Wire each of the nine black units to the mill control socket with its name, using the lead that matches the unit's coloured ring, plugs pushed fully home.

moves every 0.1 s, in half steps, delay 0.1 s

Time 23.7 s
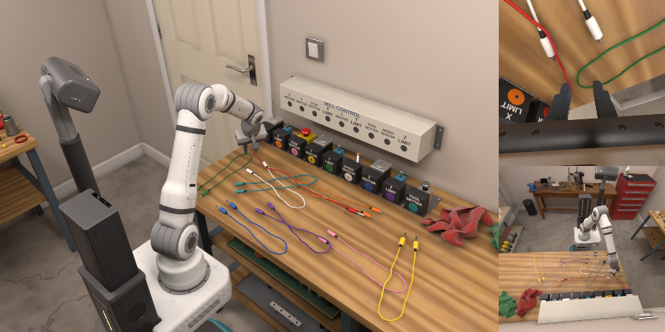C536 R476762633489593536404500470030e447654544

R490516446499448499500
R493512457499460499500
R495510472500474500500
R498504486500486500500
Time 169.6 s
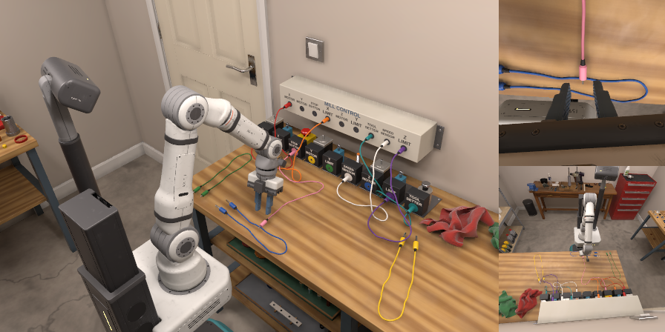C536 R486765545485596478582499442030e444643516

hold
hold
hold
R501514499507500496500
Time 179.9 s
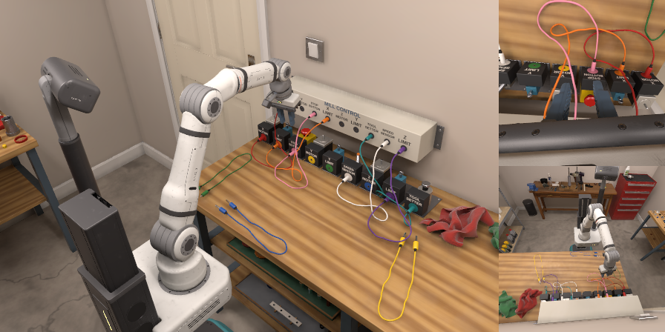C536 R512724617511598517416500554030e451651536

R424534431503452500500
R427542434503452500500
R428550436503454500500
R431554439501456501500
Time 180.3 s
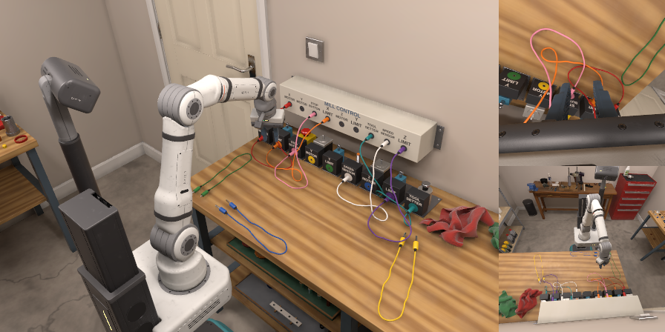C536 R496732602505597522402500521030e440643521

R432558440501456501500
R434560442503456500500
R434562442503458500500
R435562440501458501500
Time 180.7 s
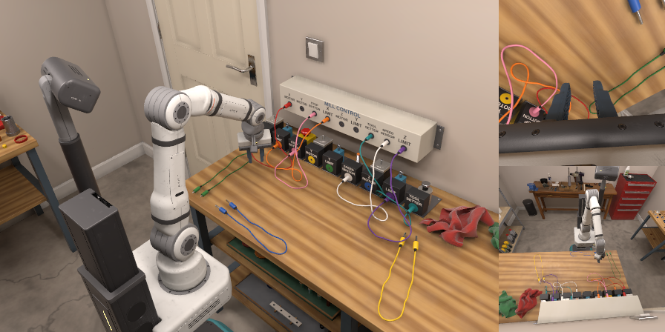C536 R481744589498597524401501488030e434640512

R435564440503458503500
R437562442504458502500
R439558445503460500500
R443554449501464501500
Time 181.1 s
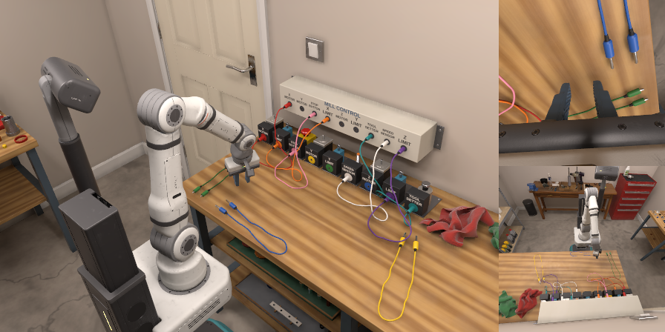C536 R468758577490596524409501459030e430639508

R454544461501472501500
R471528472501482501500
R485514487500490500500
hold
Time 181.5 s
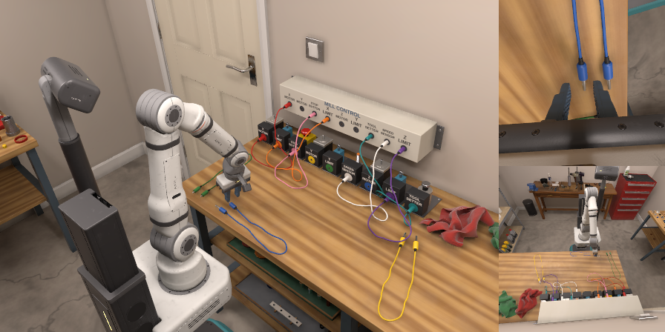C536 R459766569485596523418501443030e430639507

R500500500
hold
hold
hold
R500514500
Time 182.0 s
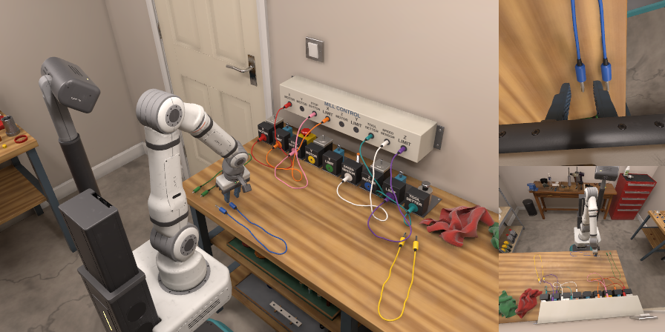C536 R459766569485596522418501442030e430639508

R501528499
R503534500
R501534499500498500500
R501530499
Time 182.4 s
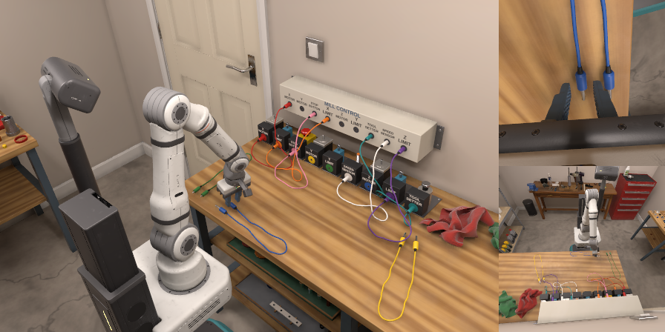C536 R459772569485596522418500442030e433640511

R500524500
R500514500
hold
hold
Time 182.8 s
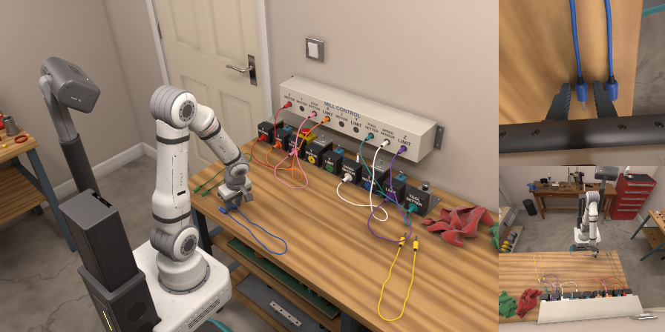C536 R459776569485596522419500442030e437641516

R500498500500500500470
hold
hold
hold
hold
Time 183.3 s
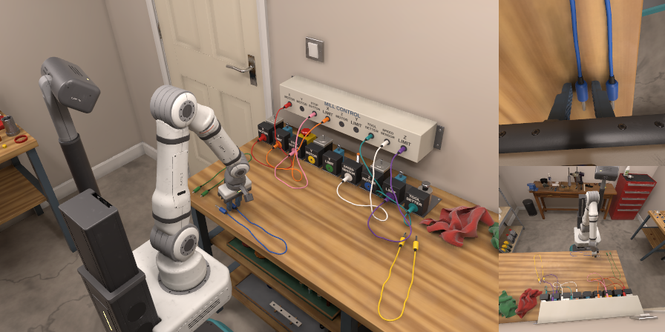C536 R459776569485596522419500442022e437641516

hold
hold
hold
R501476499
R507452499500502500500
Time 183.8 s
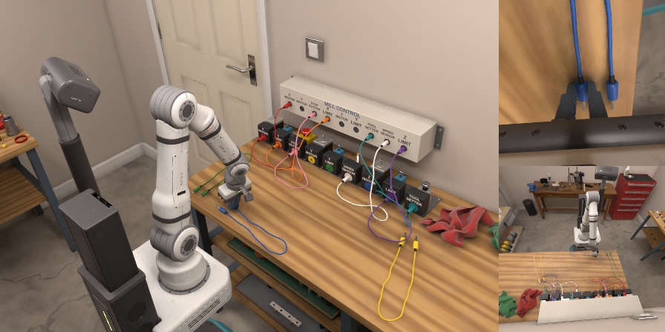C536 R459776569485596522419500442014e437641516

R526434498500510500500
R548428499499520501500
R574436496499528501500
R591448497500534500500
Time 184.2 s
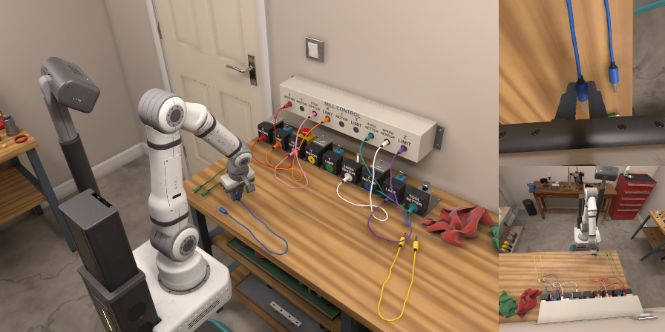C536 R465764569486596523415500448014e430639507

R599454497500538500500
R599454497500538500500
R598454496500538500500
R598454496499538499500
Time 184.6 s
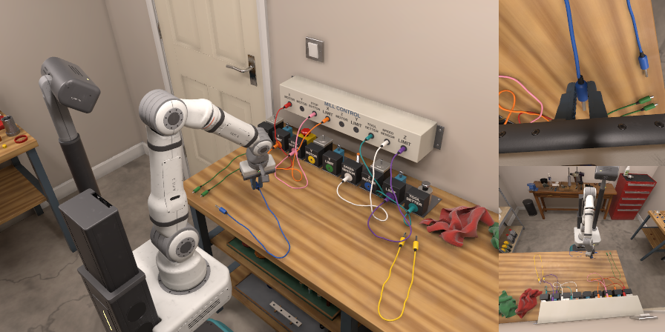C536 R485753568492596527404500472014e432639506

R598454496500538497500
R599454494501538499500
R601456496500538500500
R601458496500538500500
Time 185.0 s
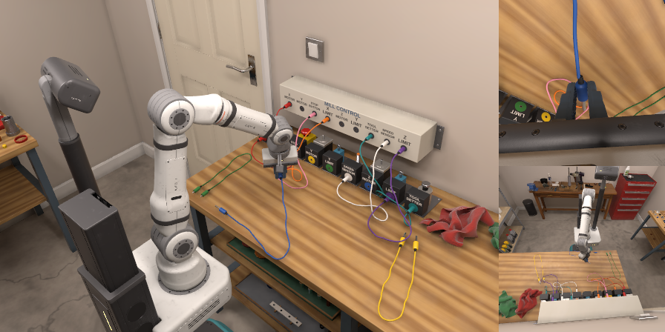C536 R506743566500596528400500500014e438640507

R601460496499538499500
R602460494499538499500
R603464496501540499500
R603468493501540499500
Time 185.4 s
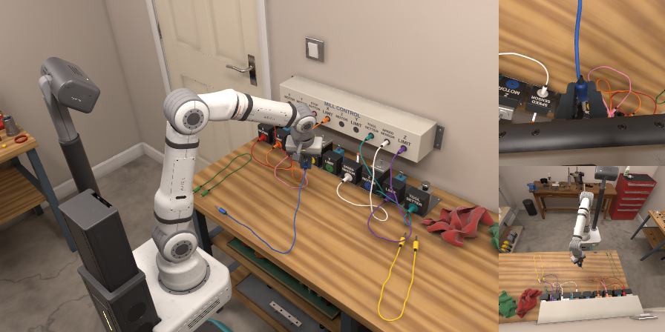C536 R528734565508596526404500529014e447642510

R605470492500540497500
R606476493499540499500
R605494494500540500500
R599516494501538499500
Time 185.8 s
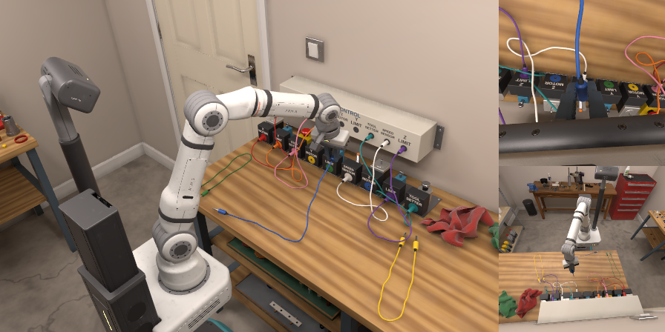C536 R551728564515596523417500556014e459647514

R571552493500528497500
R540582495499516499500
R516600499
R504606502
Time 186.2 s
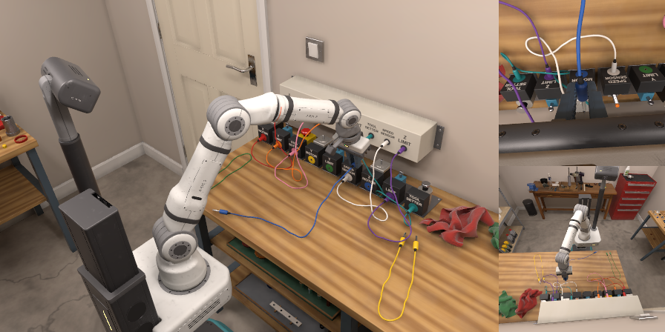C536 R566738563520596519430500572014e472654517

R499606501501500499500
R500602503
R507590507
R512574513
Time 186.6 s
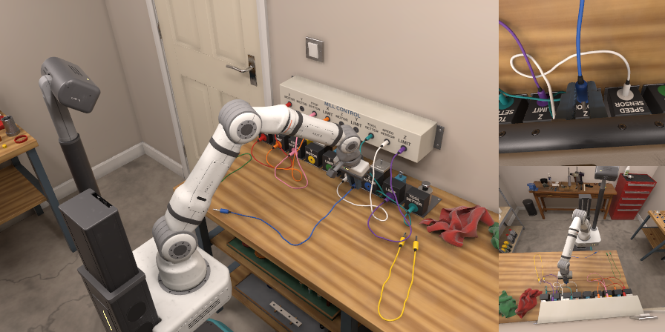C536 R567760563521596520431500572014e479660520

R518548519
R521526519
R514510512
R504502504
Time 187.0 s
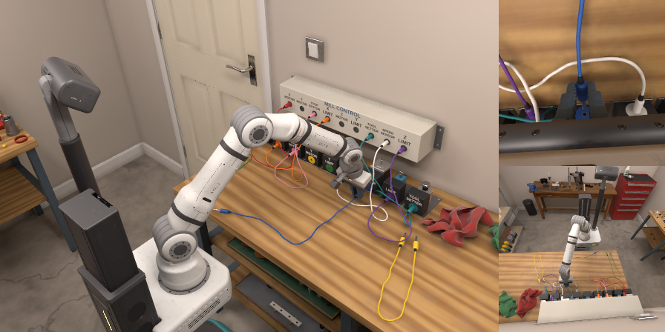C536 R571772567521596520431500572014e485666524

hold
hold
R504498504
R511498509
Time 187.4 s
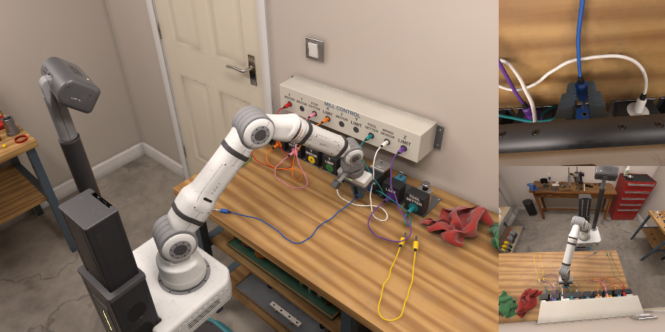C536 R571772567521596520431500572014e486667524

R512498510
R512498510
R510498510
R508500509
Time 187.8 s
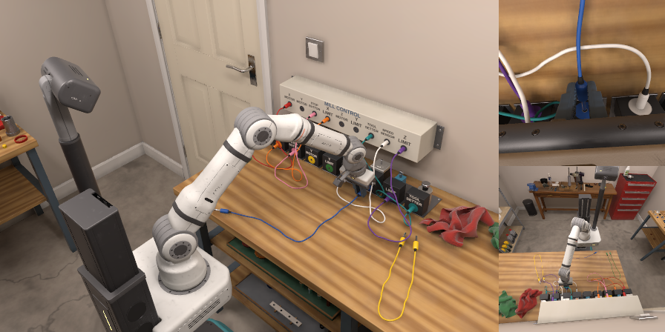C536 R574772569521596520431500572014e487669525

hold
R501498501
hold
hold
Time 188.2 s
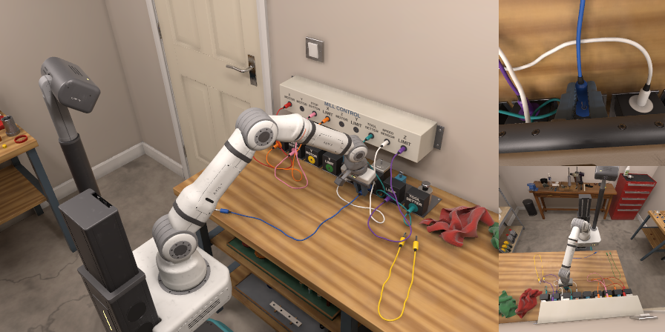C536 R575772570521596520431500572014e488669526

R507500507
R515500516
R521500519
R521500519
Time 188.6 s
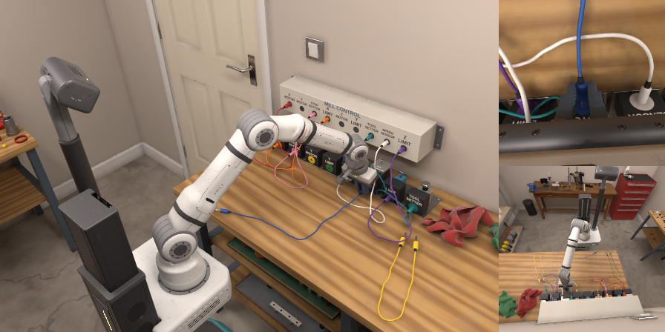C536 R576772572520596519431500572014e489671527

R523500522
R525502523
R518502516
hold
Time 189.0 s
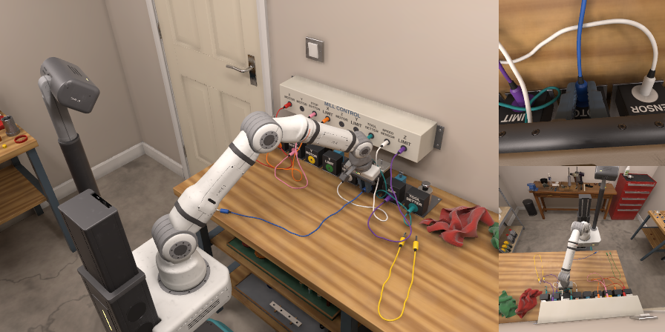C536 R579772574519596519431500572015e491674529

hold
R511500509
R507500504
R503500500
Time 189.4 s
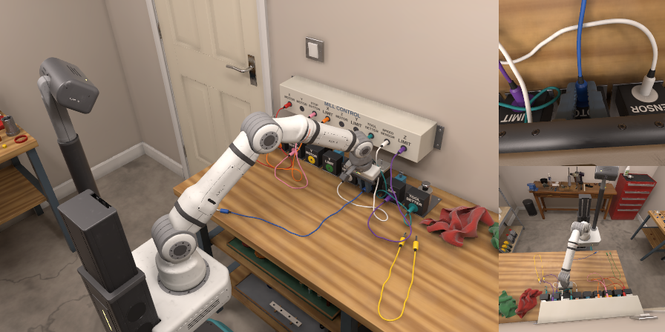C536 R579772574519596519431500572014e491674529

R499500496
hold
R499498496
hold
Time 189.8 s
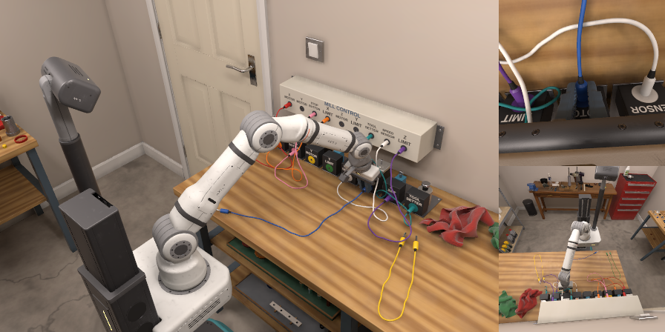C536 R579772574520596520431500572014e491673528

hold
R499498496500500500516
hold
hold
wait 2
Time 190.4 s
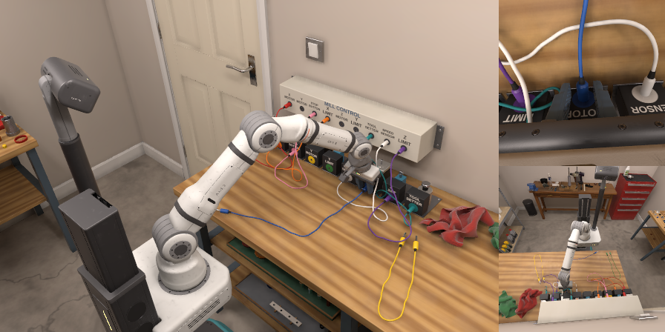C536 R578772574520596520431500572030e491673528

hold
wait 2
R489478491
R481454482
R479424481
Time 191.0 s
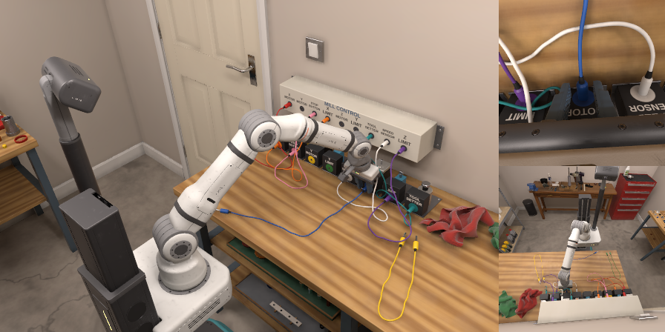C536 R577769573520596520431500572030e490672527

R483406485
R492392491
R496386496
R494386500500498500500
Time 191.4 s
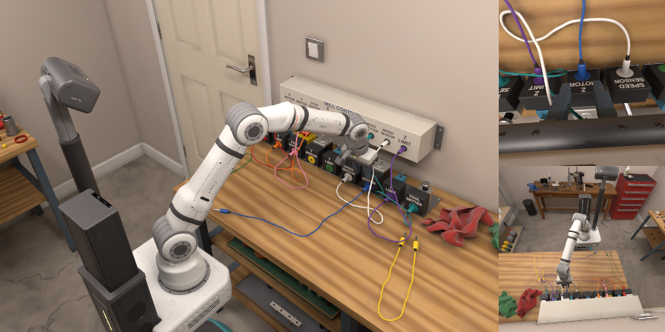C536 R574748570521596520431500572030e482663523

R482390501500492500500
R450408500500476500500
R418434498501462499500
R397468496501452499500
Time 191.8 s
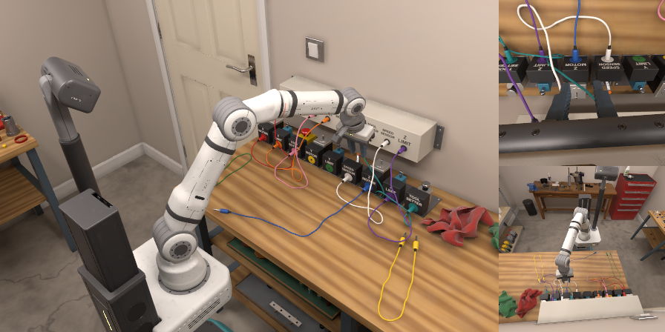C536 R567727570518596522423500563030e474656520

R386496495503446500500
R384518497503444500500
R384526494503444500500
R386534493503446500500
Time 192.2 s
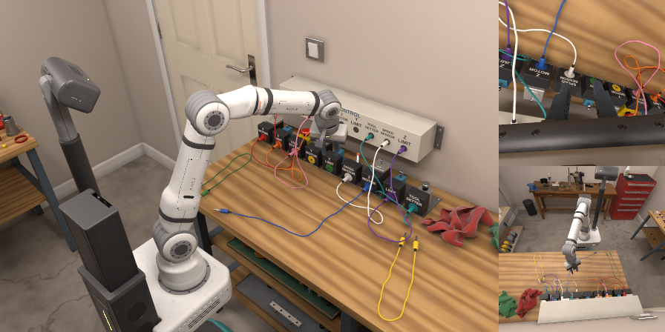C536 R543727569510595529404501529030e458647514

R388542495503446503500
R391548496503448503500
R393548494501448501500
R390548491501448501500
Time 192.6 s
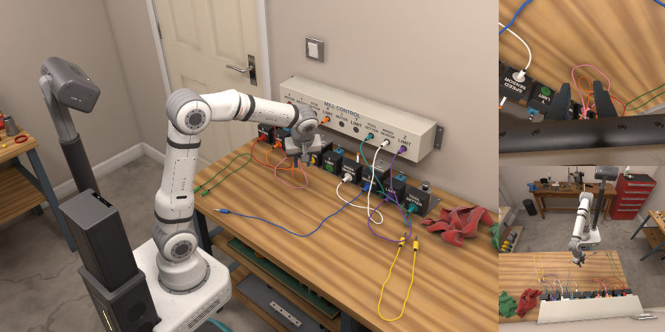C536 R519736568497595532401500490030e447642510

R390548491503448500500
R391548493504450502500
R391548493503448503500
R393548491501448501500
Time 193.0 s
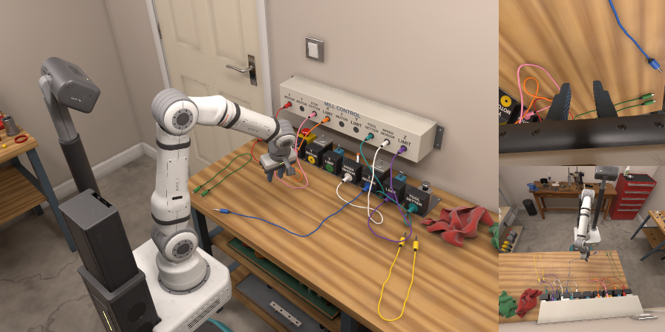C536 R495746566485594530411500454030e439640507

R394548490501448501500
R391546490501450504500
R394546490501450504500
R397546490501452501500
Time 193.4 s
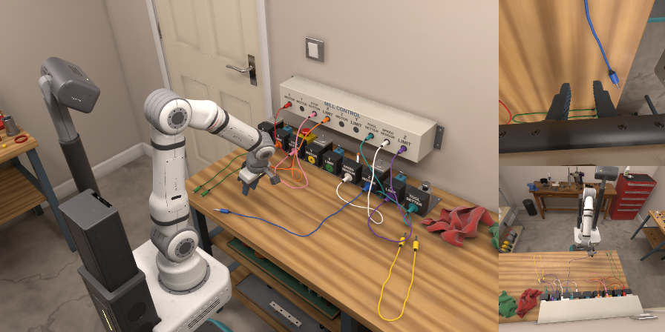C536 R472757564473593523435500424030e434640507

R405542490501454501500
R427532492501464501500
R451522494500476503500
R475510496500488503500
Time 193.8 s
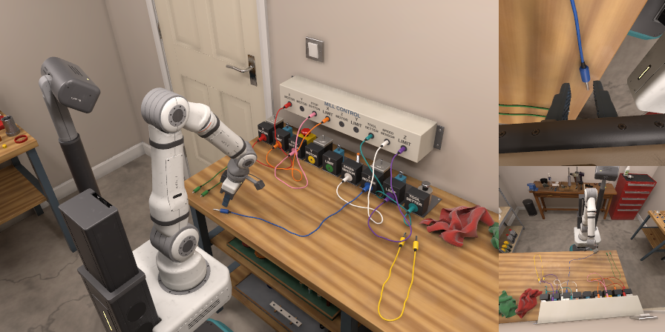C536 R454765562467593514461500408030e433640509

hold
R500500500
hold
R500502500
R500514500500498500500
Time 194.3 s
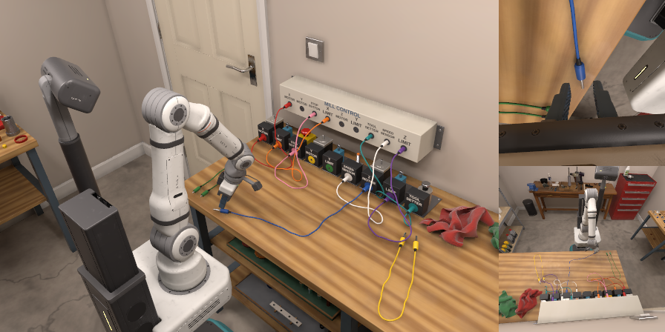C536 R452766562465593513464500407030e433640510

R500526503500496500500
R500534503500496500500
R500534500
R500530500
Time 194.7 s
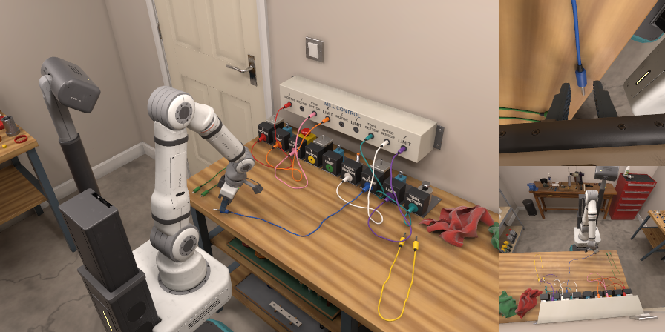C536 R452771562465593512466499406030e436641514

R500524500
R500514500
hold
hold
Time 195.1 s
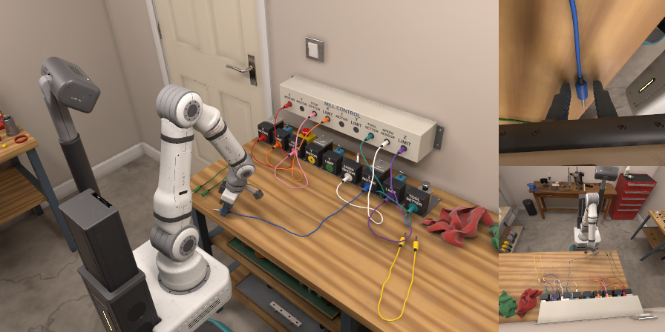C536 R452776562465593512466499406030e440642518

R500498500500498500470
hold
R500500500
hold
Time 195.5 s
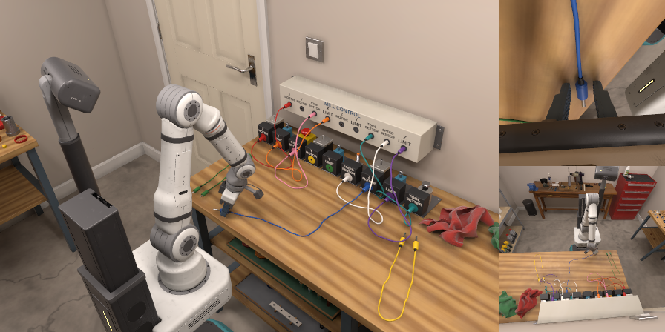C536 R452776562465593512467499406025e440642518

hold
hold
hold
hold
R500476500500502500500
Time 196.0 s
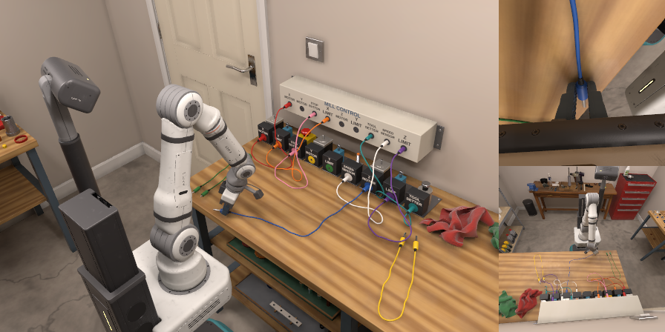C536 R452776562465593512467499406014e440642518

R506450503500504500500
R521432510500514500500
R542426521500526500500
R564430533500538500500
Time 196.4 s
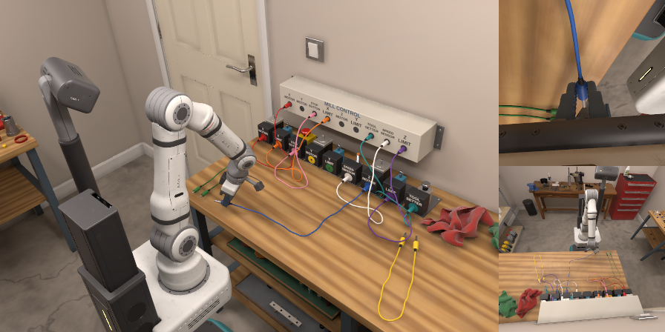C536 R455765564466593515460500408014e435640512

R578440539500548500500
R585446543500552500500
R586446545500554500500
R586446545500554500500
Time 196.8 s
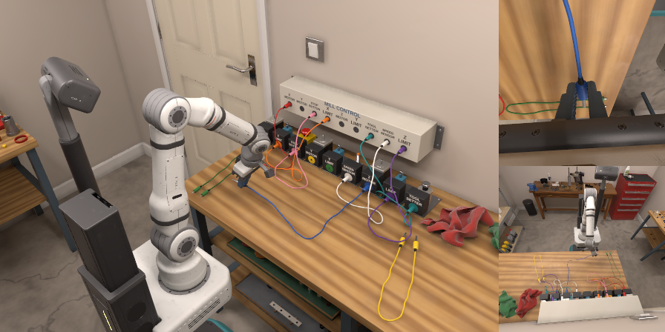C536 R472752573473593526431500428014e433640508

R588446543500552500500
R588446541500552500500
R588446541501554499500
R589450542501554499500
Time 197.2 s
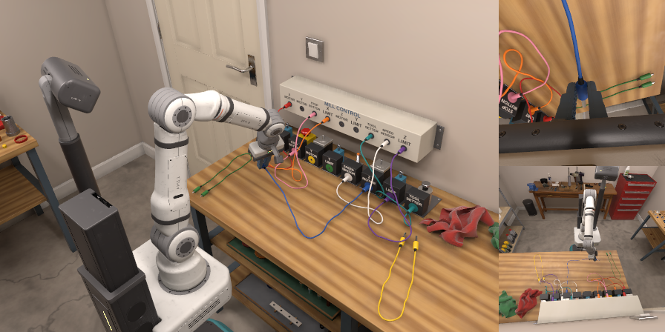C536 R491740582484593534408499460014e437640509

R592452542500556500500
R592454542500556500500
R592456542501556499500
R595462542501558499500
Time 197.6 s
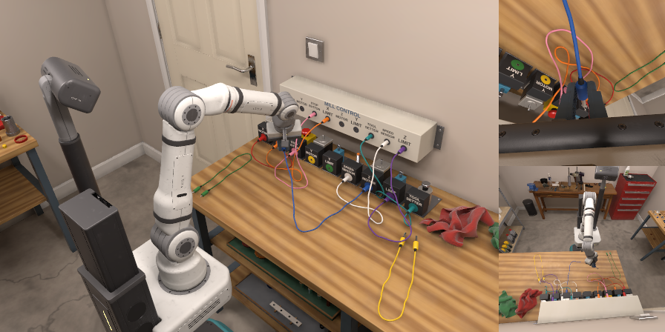C536 R511730591499593538400499500014e442642513

R598468542500560500500
R599476544499560499500
R599482541500560497500
R599490541501560499500
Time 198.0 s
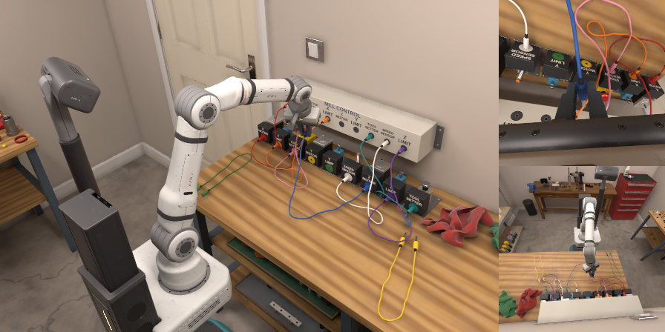C536 R532724600516593534409500542014e451646521

R595500539501558499500
R574524535500540497500
R547544527500522497500
R530540523500510500500
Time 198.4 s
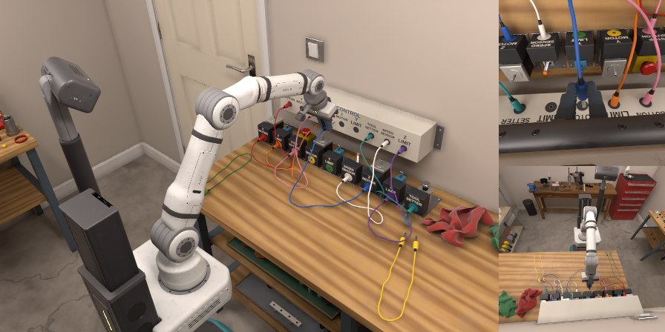C536 R550726608528592527429500571014e462654531

R523526522
R514514515
R504504504
hold
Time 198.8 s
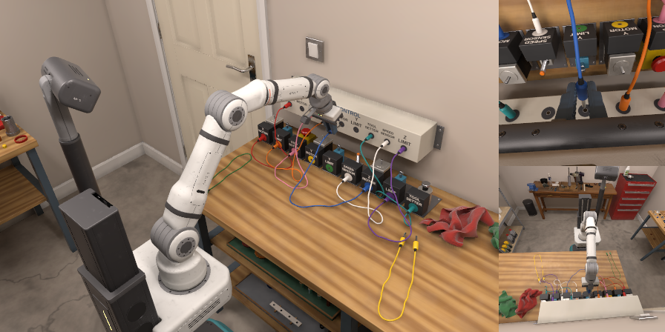C536 R554731611528592526431500573014e468659536

hold
R504498504
R508498509501498499500
R510500510
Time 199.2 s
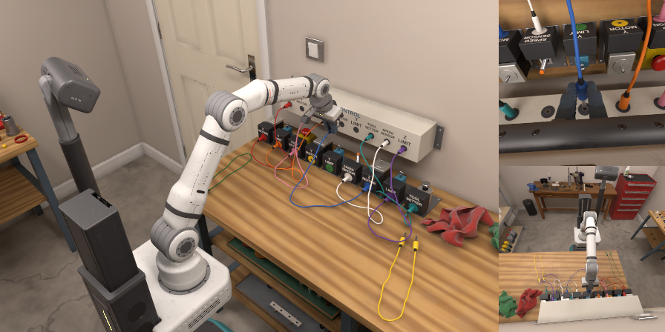C536 R554731612528592527431500572014e468659537

R508500509
R508498509
R507500507
R504500504
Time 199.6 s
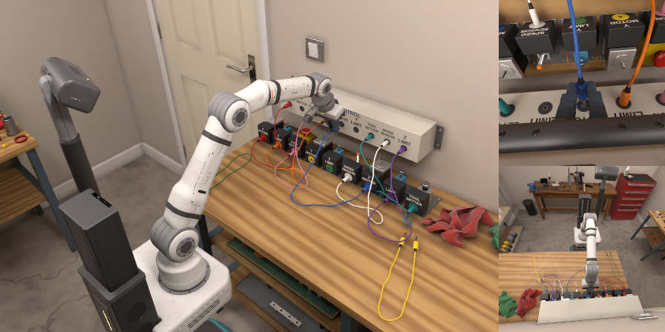C536 R556731614528592527431500572014e470661538

hold
hold
hold
R507500507
R515500513
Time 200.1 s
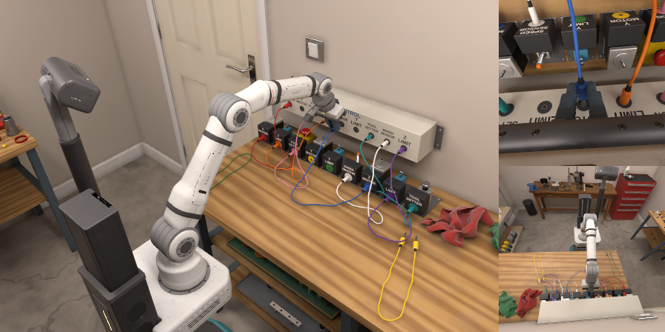C536 R557731614528592527431500572014e470661539

R521500519
R521500522
R522500523
R526500528
